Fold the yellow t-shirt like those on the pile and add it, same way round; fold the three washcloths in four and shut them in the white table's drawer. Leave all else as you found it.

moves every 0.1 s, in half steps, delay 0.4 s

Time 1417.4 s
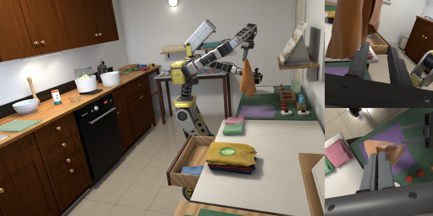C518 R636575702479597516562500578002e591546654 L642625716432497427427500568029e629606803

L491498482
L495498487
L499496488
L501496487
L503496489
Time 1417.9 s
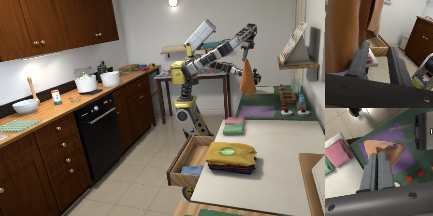C518 R636575702479597516562500578002e591546654 L637625710432497427427500568029e628607802

L504496491
hold
hold
hold
hold
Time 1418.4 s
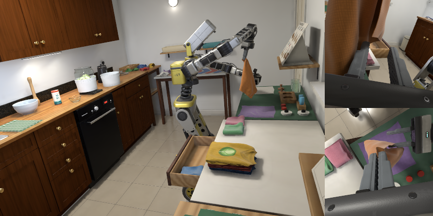C518 R636575702479597516562500578002e591546654 L637624707432497427427500568029e629607800

hold
hold
L498500500
hold
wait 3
L500496500
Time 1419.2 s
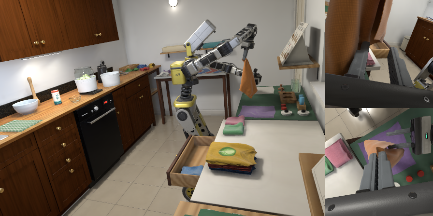C518 R636575702479597516562500578002e591546654 L637623706432497427427500568029e629607799

L500490500
L500484500
L500480498
L501478498
L500478498
L500482500
L500488500
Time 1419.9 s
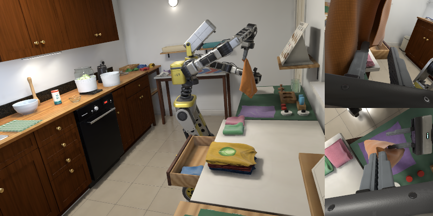C518 R636575702479597516562500578002e591546654 L637621706432497427427500568029e629606800

L500494498
hold
L500498500
hold
hold
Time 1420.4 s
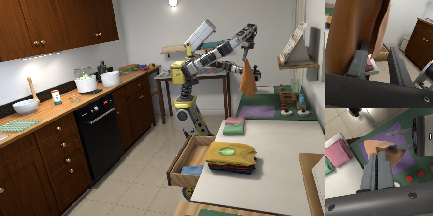C518 R636575702479597516562500578002e591546654 L637617706432497427427500568029e630604801

hold
L501500498500500500486
L503500497500500500470
L503500497
hold
hold
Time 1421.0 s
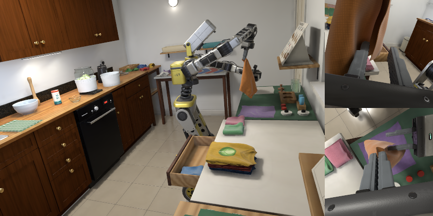C518 R636575702479597516562500578002e591546654 L637616706432497427427500568029e630604801

hold
hold
hold
hold
hold
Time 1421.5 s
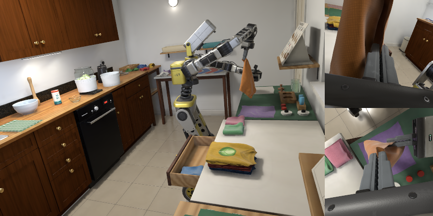C518 R636575702479597516562500578002e591546654 L637616705432497427427500568001e630604800

hold
hold
hold
hold
hold
hold
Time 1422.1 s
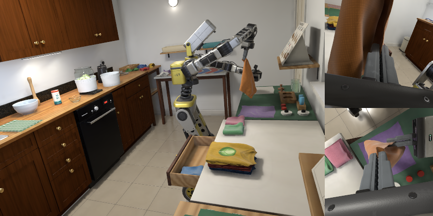C518 R636575702479597516562500578002e591546654 L637616705432497427427500568001e630604800

hold
B499500505
B499500519
B500500536
R501500504 L501500504 B501500545
B500500542
B500500527
hold
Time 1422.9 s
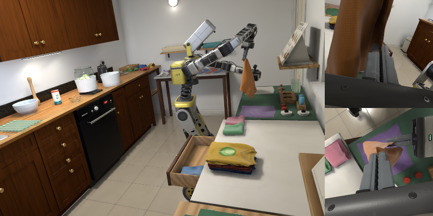C518 R637575706479597515559500581002e593546655 L638616709435497424424500565001e628604802

R500500496 L500500496
hold
hold
L500500500
hold
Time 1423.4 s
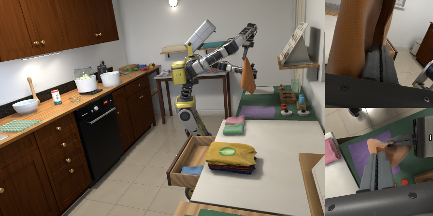C518 R640575717477597513550500586002e603546663 L642616721443497418418500557001e621604814

hold
hold
hold
hold
hold
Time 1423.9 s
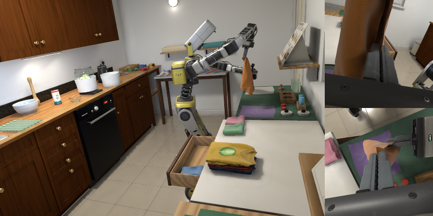C518 R640575716477597513551500586002e603546663 L641616720442497418418500558001e621604813

hold
hold
hold
hold
R502498502500510498500e494488499 L505498506502498498500
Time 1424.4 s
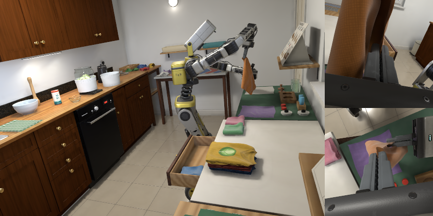C518 R640575716477597513551500586002e603546663 L641616720442497418418500558001e621604813

R504498504498520496500e488480497 L507496511504498496500
R506498503498522496500 L509496513505498493500
R506498503498522496500 L509498513506496495500
R506498503498524496500 L511498513506496495500
R506498503498524496500 L509496513505496493500
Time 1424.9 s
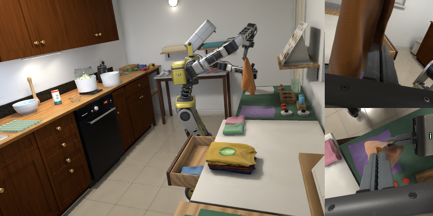C518 R641575717479597514555500583002e602545662 L642616721443499418418501557001e621604813

R506498501498524496500e494488497 L509496513505496493500
R506498501498524496500 L509496513506496495500
R506498503498524496500 L509496513508498495500
R506500503498524496500 L512496515507498493500
R508500503496526496500 L512496515505496493500
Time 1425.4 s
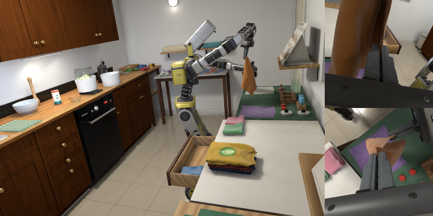C518 R642575718485598515572500570002e601543662 L645615724446506416416503554001e621601817

R508500503496526496500 L512496515505496493500
R507498505498526496500 L512496515505496493500
R506498503498526496500e490486501 L512496515507496493500
R506500503498528496500 L512496517507496493500
R506500503496528496500 L512494517505496493500
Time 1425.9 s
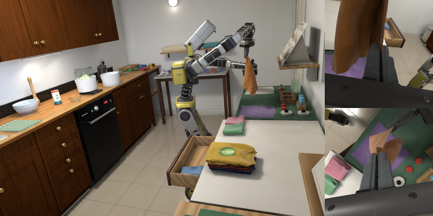C518 R644575718492599515586499551002e599541661 L648614728449513415415504552001e621597820

R508500503496530496500 L514494517505496493500
R508502503498530496500 L514494517507496493500
R506502503496530496500 L512494519507496493500
R506500503496530496500 L512494519507496493500
R508502503496532496500e493484509 L514496521507496493500
